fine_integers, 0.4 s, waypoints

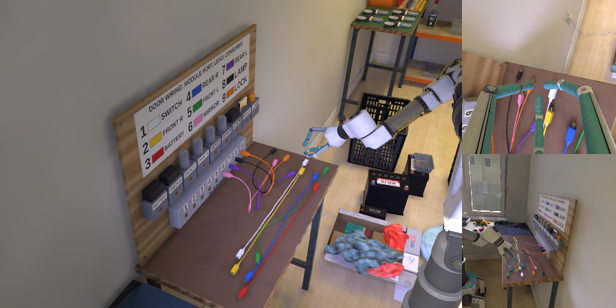R 477 -535 70, 62 -31 -72, -64 32 -70, 23, tips 0 -18 200, 15 9 200, -15 9 199. Base. Camera 268 870 1025, 29 -76 -58, -93 -36 0
47669,-53523,7049,-13626,22075,-8921,2285,0,-1821,19997,1509,916,19961,-1509,909,19939,0,0,0

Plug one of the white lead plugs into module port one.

46892,-52950,7166,-8028,26091,-10497,2222,0,-1816,20000,1481,988,19971,-1525,900,19998,10,7,3
